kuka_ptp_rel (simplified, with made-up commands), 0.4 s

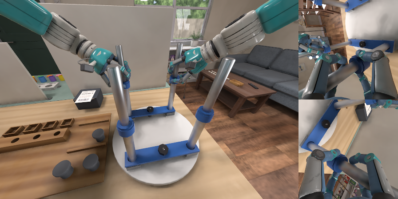R joints 91 58 -117 106 5 -11 141, 536 -160 1016, 52 56 -65, 83 -14 54, 30, tips 0 -32 122, 12 0 116, 0 12 116, -32 0 123. L joints 96 32 -123 74 13 37 118, 513 21 1016, -7 -76 -65, -66 52 -54, 29, tips 0 30 123, 13 0 117, 0 -12 117, -33 0 123. Torso joints 561. Base. Head -8 36. Camera 164 -12 1171, 80 -11 -59, -14 -99 0

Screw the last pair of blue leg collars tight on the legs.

R: PTP_REL {A1 -0.48, A2 -3.42, A3 2.76, A4 6.49, A5 9.09, A6 -24.75, A7 6.58}
R: GRIP(14.8)
L: PTP_REL {A1 -4.44, A2 -11.01, A3 -0.36, A4 -26.01, A5 -6.96, A6 30.18, A7 -7.05}
L: GRIP(14.2)
